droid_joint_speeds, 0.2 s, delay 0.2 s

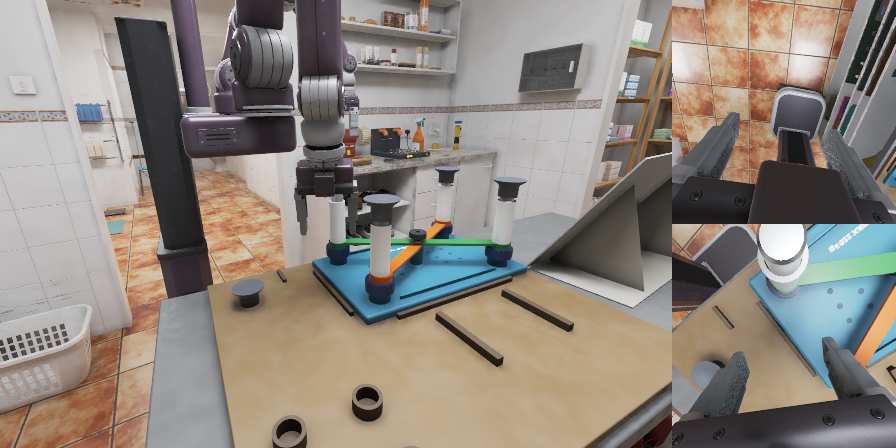R joints 81 8 60 112 38 9 -3, 113 -373 998, 8 14 -99, 89 -45 1, 80. L joints -1 20 21 101 0 38 1, 438 180 1137, 0 0 -100, 0 -100 0, 94. Torso joints 883. Base. Camera -108 -884 1192, 40 86 -32, 90 -43 -2

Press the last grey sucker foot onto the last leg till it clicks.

[0.87, 1.07, -1.05, 0.29, -2.07, 0.01, 0.72, 0.15, 0.00, 0.00, 0.00, 0.00, 0.00, 0.00, -0.01, 0.00, 0.000, 0.000, 0.000, 0.00]
